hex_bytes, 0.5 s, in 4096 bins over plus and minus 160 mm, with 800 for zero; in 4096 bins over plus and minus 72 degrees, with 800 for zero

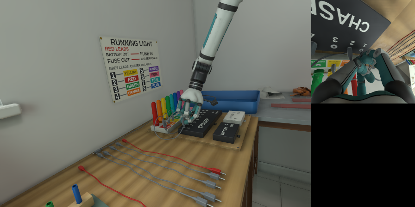R 98 257 628, -42 89 -19, -80 -46 -39, 19, tips 0 29 98, 9 0 142, 11 -8 118, 0 -11 116, -13 1 144. Base. Camera 319, -3 24 97, 99 13 0

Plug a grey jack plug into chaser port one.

7FD7C785D800800800E01800800800800800800800800800800800800800800800800800800
